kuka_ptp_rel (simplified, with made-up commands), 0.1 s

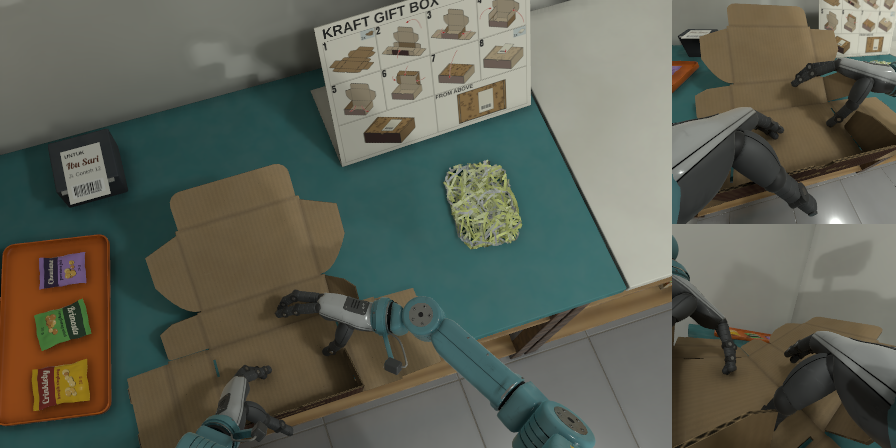R joints 32 26 -41 71 112 -37 -55, 510 -61 41, -1 68 -73, 72 52 47, 96, tips 16 -8 122, 21 106 124, 4 106 125. L joints 12 18 -34 110 22 -63 62, 410 25 37, -13 -64 -76, -96 -10 24, 96, tips 15 12 123, 21 -106 124, 5 -105 125. Torso joints 329. Base. Camera 185 -13 1338, 36 -12 -93, -30 -95 0

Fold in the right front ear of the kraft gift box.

R: SET_thumb({thumb_x -2.0, thumb_y -0.1, thumb_z -0.3})
L: PTP_REL {A1 -0.06, A2 0.00, A3 -0.02, A4 -0.07, A5 -0.03, A6 0.12, A7 -0.02}
L: SET_middle({middle_x -1.1, middle_y 0.0, middle_z 0.0})
